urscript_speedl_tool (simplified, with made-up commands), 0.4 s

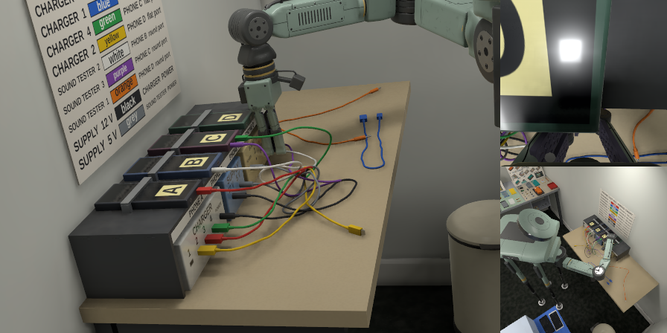R -36 511 1346, 3 100 -1, 24 0 97, 7. Base. Camera 1360, -6 38 92, 99 17 0

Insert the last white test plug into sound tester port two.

speedl(in_tool([-0.037, -0.001, 0.008, 0.00, 0.00, 0.00]), a=5)
rq_move(254)
set_base([0.001, 0.001, 0.003])
